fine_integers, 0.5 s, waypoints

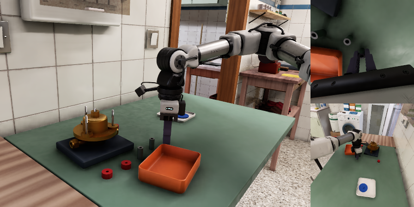R 646 63 886, -1 1 -100, 53 -85 -1, 15. Base. Camera 322 626 1183, 53 -80 -29, -83 -56 5
64557,6291,88633,-30069,-8629,119,1521,0,0,0

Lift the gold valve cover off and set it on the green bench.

64618,6365,90520,-30254,-8252,87,2813,-2,-2,1
